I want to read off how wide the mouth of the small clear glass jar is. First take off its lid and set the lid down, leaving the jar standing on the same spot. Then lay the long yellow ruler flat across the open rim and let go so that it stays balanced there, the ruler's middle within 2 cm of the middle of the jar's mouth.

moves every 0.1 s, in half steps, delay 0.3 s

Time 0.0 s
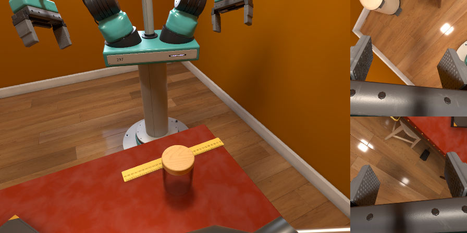C541 R418553383531581451470460414094 L545555423505585447423537552094

hold
R505504495502500500500 L494502489496502501500
R515510488504500499500 L488506471490504503500
R525520478508498501500 L477512447485508508500
R538528469514496500500 L466518424480512515500
R551536457518496498500 L454524401475514522500
R564542449521496493500 L449526388473516528500
R567546445523494489500 L446526384474518530500
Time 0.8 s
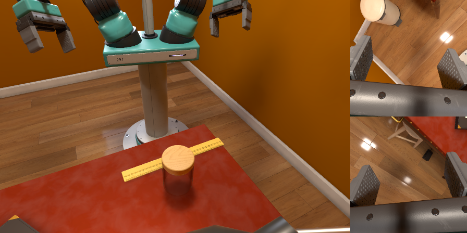C541 R422557380532584455471464411094 L542557414499580440424539552094

R567544445520494485500 L449524388474518532500
R564542447518494483500 L450522396478520531500
R557536456516494482500 L458518413485524526500
R549530461513496480500 L462514424491526523500
R549530459511496478500 L462514428495528521500
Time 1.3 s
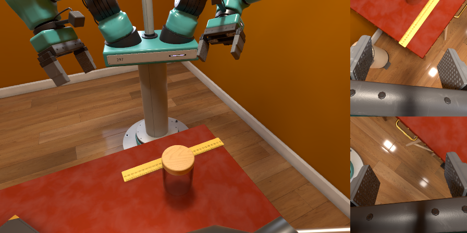C541 R440568366542587474473484405094 L528565384470559425423531556094

R556534454509494475500 L464518428500530518500
R562538449508492469500 L464522426508534513500
R564538449507492465500 L462522428517534506500
R565538447505494461500 L462524430522532497500
R567536445498494458500 L466526430527528488500
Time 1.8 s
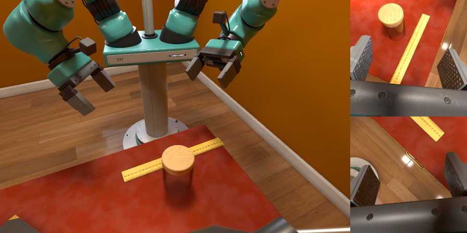C541 R455577354560579486477501403094 L517570363440547435435519574094

R563536445494494456500 L468528430531522478500
R562534447492494457500 L470528427534512467500
R560532450490496457500 L472528425533502457500
R552530453486496457500 L474526427528494454500
R543524460485498464500 L480522438520486457500
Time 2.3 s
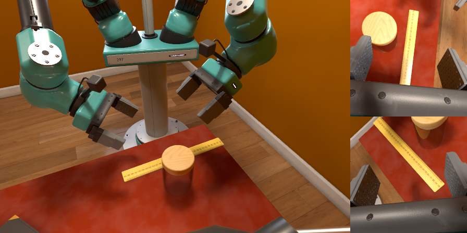C541 R474588339586551492486508401094 L508577344432566468459502591094

R530516472488500473500 L486516455513482464500
R520512481492502483500 L490510469507486475500
R511508488495502491500 L496506482502492486500
L499502492
R500500500500500498500
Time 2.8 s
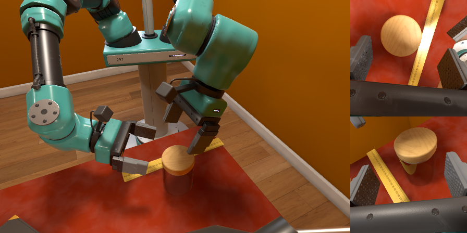C541 R486594329597520490490501401094 L503583328464591481451498587094

hold
hold
R508512497 L498508498
R517526494 L497520496500500500497
R527540492 L497534494
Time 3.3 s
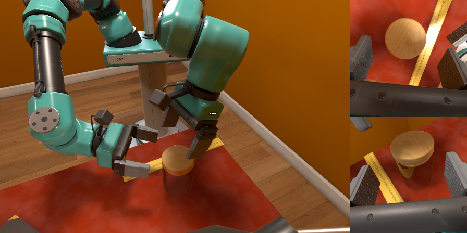C541 R487594328598517489489500401094 L503583326468593481449500586094

R535548491 L497540494
R539548491502500500500 L495540495
R537536491 L497532496
R533526493 L500526498
R534522495 L500524500
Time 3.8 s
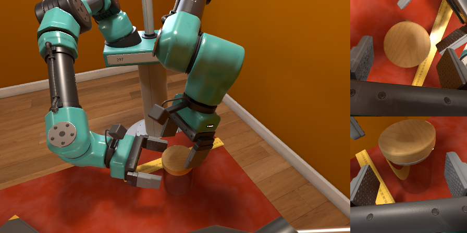C541 R494604326598517490490500401094 L502591325468593481449500586091

R532516496 L500520500
R526512497 L500518500
hold
R504502499
L500500500
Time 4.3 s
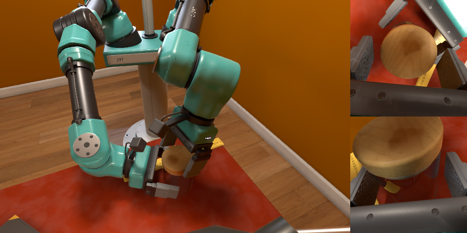C541 R503610325598517490490501401094 L502598325468593481449500586091

R500500502500500500460 L500502500500500500460
R500498500500500500460 L500500500500500500460
R500500500500500500460 L500500500500500500460
R500500500500500500460 L500500500500500500460
R500500500500500500460 L500500500500500500460
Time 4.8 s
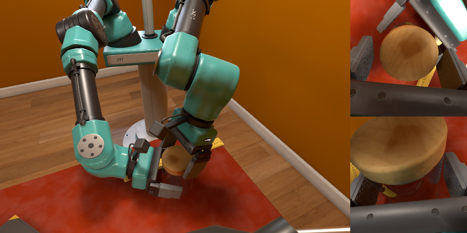C541 R504610325598517490490501401087 L502599325468593481449500586087

R500500500500500500490 L500500500500500500490
R500500500500500500490 L500500500500500500490
R500500500500500500490 L500500500500500500490
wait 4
L500492500
L500484500
L500476500
L500474500
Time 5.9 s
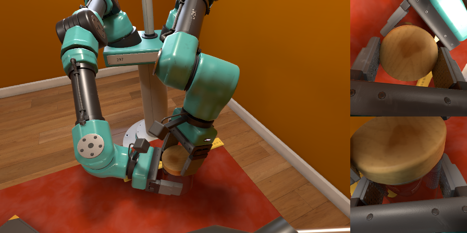C541 R504610325598517490490500401074 L502599325468593481449500586073

L500474500
L500478500
hold
L500496500
hold
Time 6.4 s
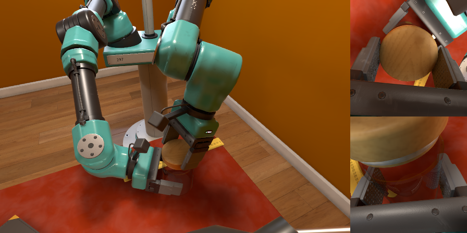C541 R504610325598517490490500401074 L502593325468593481449500586073

hold
R500500500500500500520 L514500496500496500500
L531500492500492500500
L555500487500486500500
R496500501 L573502484500478498500
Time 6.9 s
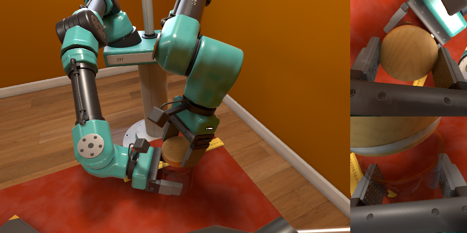C541 R504610325598517490490500401074 L502591325468593481449500586073

R486496502 L590512480500472498500
R470492504 L596526477498470500500
R450486505 L578560481500480500500
R434482507 L551584487
R427472510502500502500 L527592492
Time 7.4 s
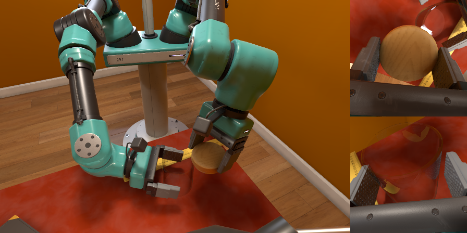C541 R502610325598517490489500401094 L521593321473593475433500574073

R423462516504502501500 L516578496
R418450521506502501500 L508558497
R412440524508504501500 L502544498
R413436526508506501500 L500530500
R416438523506506501500 L500518500
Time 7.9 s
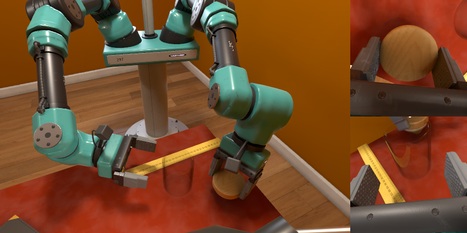C541 R483602328598518488488502401094 L532614319474593474429500570073

R428446520504506499500 L500510500
R440456518504504499500 L500504500500500500521
R459470514502502502500
R473480508
R488490502500502500500
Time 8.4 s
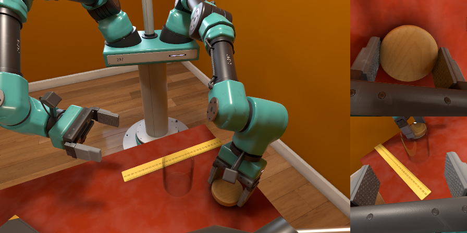C541 R461586334597519484482508402094 L532620318474593473429500570073

hold
hold
hold
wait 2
L500484500
L500468502
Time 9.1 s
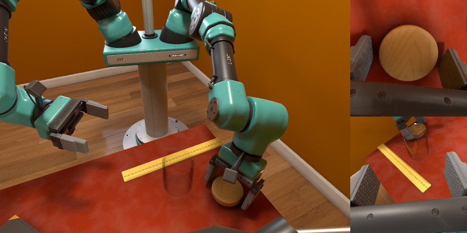C541 R456582335596519482480508402094 L532620318474593473429500570094

L497446506
L492432513500504500497
L482424529500512500500
L470432550502518498481
L459456568502522498500
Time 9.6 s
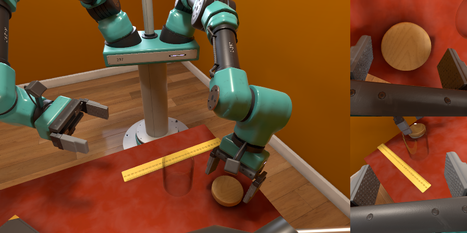C541 R456582335596519482480508402094 L531611319474593473429500570093

L451484583502526498474
L447512588500528498500
L447530586500528498500
L455546573502522500500
L469550553504512499500
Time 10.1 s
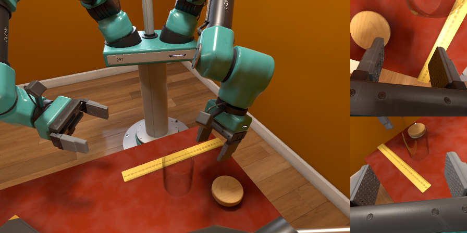C541 R456582335596519482480508402094 L521599336471593479444502583060

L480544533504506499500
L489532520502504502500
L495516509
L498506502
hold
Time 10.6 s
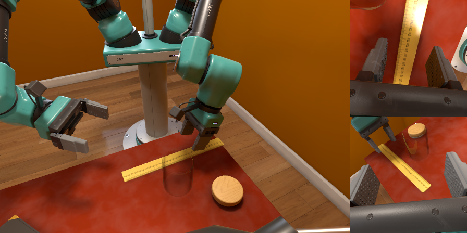C541 R456582335596519482480508402094 L511610351469594485457501590056

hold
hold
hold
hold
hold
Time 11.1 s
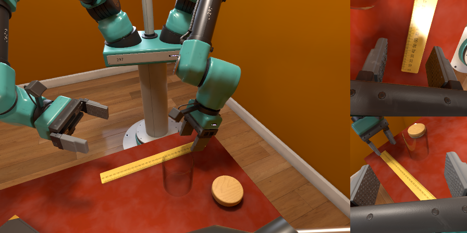C541 R456582335596519482480508402094 L511612352469594485457500590056

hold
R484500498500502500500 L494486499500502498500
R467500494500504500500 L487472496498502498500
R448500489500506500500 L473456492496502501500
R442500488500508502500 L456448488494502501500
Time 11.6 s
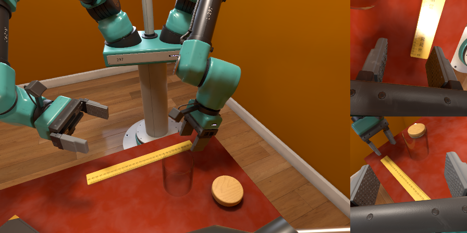C541 R456582335596519482480508402094 L511612352469594485457500590056

R448500489500508502500 L429454481496502501500
R467500492500506500500 L408472478498504500500
R483502496 L400502477500504502500
L404526477502502502500
R500500500 L427548482504500499500
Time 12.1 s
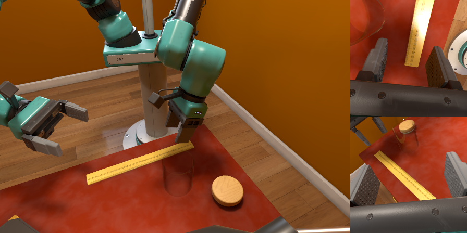C541 R442582333595520476474508404094 L498600348469593482459503591056

L448550487506498499500
L471542492
L483528496
L492514499500500500500
hold
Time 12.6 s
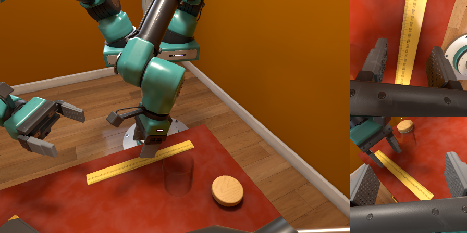C541 R441582332595520476473508404094 L478609343468594486460500592056

hold
hold
L496512499500500500497
L492524497500500500494
L490532497
L489532495500498502500
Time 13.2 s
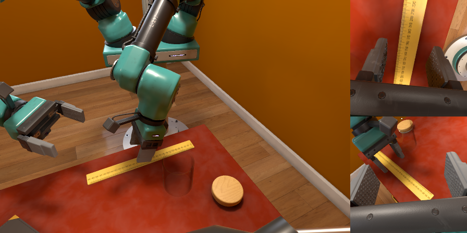C541 R441582332595520476473508404094 L476612343468594486460500592056

L492526497
L496520499
L500514500
L500514500
L500508500
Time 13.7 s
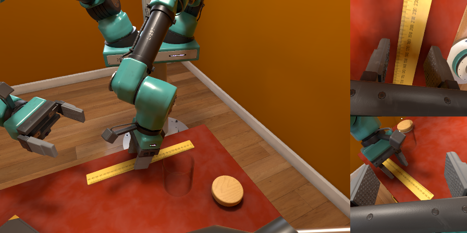C541 R441582332595520476473508404094 L474620342468594486459499591050

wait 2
L500506500498500500460
L500504500498500500460
L500504500500500500460
L500504498500500500460
L500504498498500500466
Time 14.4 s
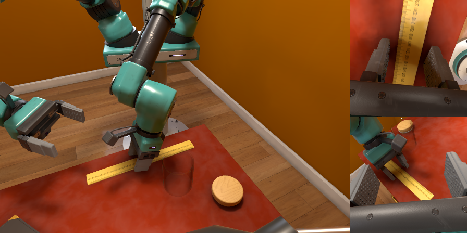C541 R441582332595520476473508404094 L474621342468594486459500591051

hold
L500504500
hold
hold
L500486500
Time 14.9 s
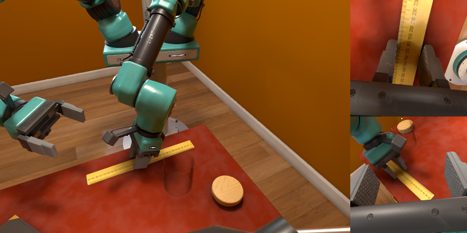C541 R441582332595520476474508404094 L474621342468593486459500591033

L502466498
L509442493500498500500
L517428488502496500500
L526410480502492500500
L536398471500488500500
L556410454500480500500
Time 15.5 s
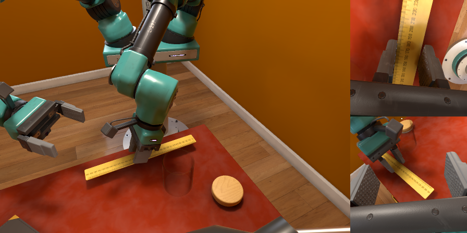C541 R441582332595520476474508404094 L475612341468593485458500591033

L571434442500474500500
L571470442500476500500
L564498449500480500500
L545514462500488500500
L531516474
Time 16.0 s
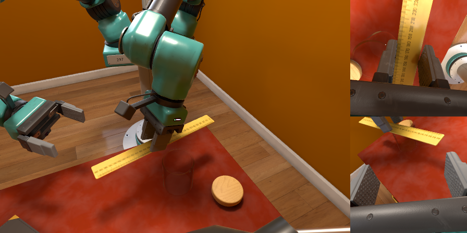C541 R441582332595520476473508404094 L489590330471594480443500582033

L515512488
hold
hold
L500500500
L500502500
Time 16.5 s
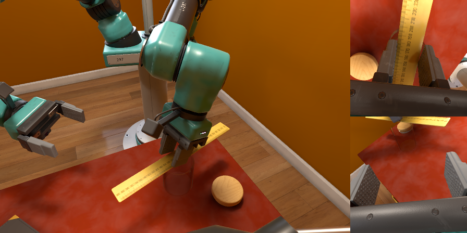C541 R441582332595520476473508404094 L499593322472594478437499578033

L498510500500498498500
L498516498
L498518498
L500516500498500500500
L500512500
L502510500
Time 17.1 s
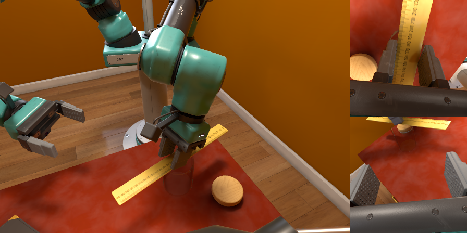C541 R441582332595520476473508404094 L498595322473594478437500577033

hold
hold
hold
L500502500500500500510
L500500500
hold
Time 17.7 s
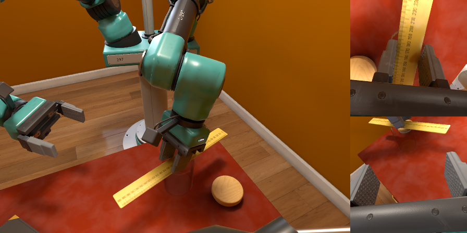C541 R441582332595520476473508404094 L498598322473594477437501577033

hold
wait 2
L500492500
L500478500
L501462504
L503448510
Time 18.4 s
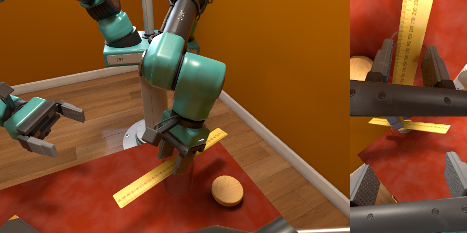C541 R441582332595520476474508404094 L498598322473594477437501577043

L509444523504502499540
L516444544510504499540
L522446560512504498540
L525442569512504498540
L525446569512504498500
